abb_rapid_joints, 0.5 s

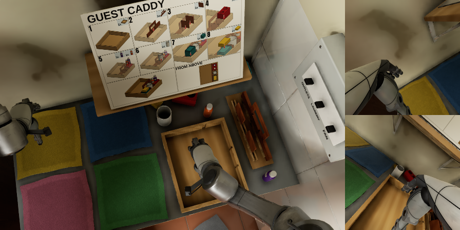R joints -6 118 -50 125 -20 -17 129, 407 -512 987, 0 0 -100, 100 -8 0, 98, tips 9 -5 134, 25 107 137, 7 111 135, -11 110 131. L joints 112 28 -108 81 -99 54 -96, 673 -52 1100, 0 0 -100, -100 0 0, 104, tips 9 10 133, 25 -112 135, 6 -113 135, -11 -113 131. Torso joints 809. Base. Camera 229 -355 2083, 32 -12 -94, -32 -95 1
T_ROB_R: MoveAbsJ [-6.3,117.8,-49.9,124.6,-19.6,-16.7,128.7], vmax, fine, tool0;
T_ROB_R: g_MoveTo 97.9;
T_ROB_R: Set_thumb [9.4,-5.2,134.5];
T_ROB_R: Set_index [24.7,106.8,136.6];
T_ROB_R: Set_middle [6.5,110.9,135.3];
T_ROB_R: Set_ring [-11.4,110.0,131.3];
T_ROB_L: MoveAbsJ [112.4,28.3,-108.3,81.5,-99.3,54.0,-95.8], vmax, fine, tool0;
T_ROB_L: g_MoveTo 103.7;
T_ROB_L: Set_thumb [8.8,9.9,133.1];
T_ROB_L: Set_index [24.9,-112.5,134.8];
T_ROB_L: Set_middle [6.4,-112.5,135.3];
T_ROB_L: Set_ring [-11.4,-113.3,131.3];
Set_torso [809.0];
Set_base [0.0,0.0,0.0];

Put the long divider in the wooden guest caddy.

T_ROB_R: MoveAbsJ [-9.2,121.0,-47.3,123.4,-4.0,-22.2,130.9], vmax, fine, tool0;
T_ROB_R: g_MoveTo 91.4;
T_ROB_R: Set_thumb [9.9,-3.0,134.2];
T_ROB_R: Set_index [24.7,105.7,135.4];
T_ROB_R: Set_middle [6.5,104.3,135.5];
T_ROB_R: Set_ring [-11.4,103.6,131.3];
